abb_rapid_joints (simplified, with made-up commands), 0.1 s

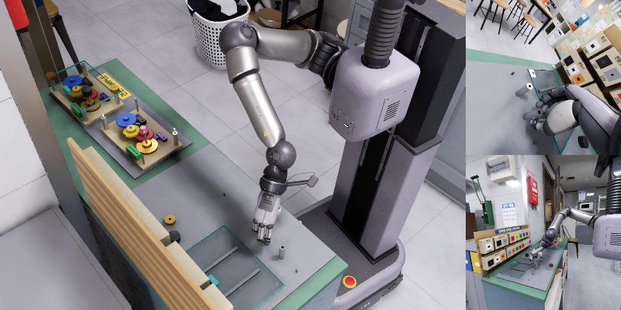R joints 117 11 57 113 -117 -42 83, 432 125 55, 0 0 -100, 81 59 0, 19, tips 12 23 104, 20 55 106, 5 55 105, -8 34 55. Torso joints 657. Base. Camera 845 648 1054, -35 -58 -74, -85 52 0
MoveAbsJ [117.5,11.3,57.2,112.7,-117.4,-41.7,82.9], v10, fine, tool0;
g_MoveTo 19.3;
Set_thumb [12.2,23.1,104.1];
Set_index [19.7,54.9,105.5];
Set_middle [5.4,55.0,105.4];
Set_ring [-8.2,33.7,55.2];
Set_torso [656.6];
Set_base [0.0,0.0,0.0];

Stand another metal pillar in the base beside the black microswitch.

MoveAbsJ [116.7,11.1,56.8,112.5,-118.6,-41.6,83.5], v40, fine, tool0;
g_MoveTo 12.3;
Set_thumb [12.2,26.1,104.1];
Set_index [19.7,48.9,105.5];
Set_middle [5.4,50.0,105.4];
Set_ring [-8.2,33.6,55.0];
Set_base [0.0,-0.1,0.0];
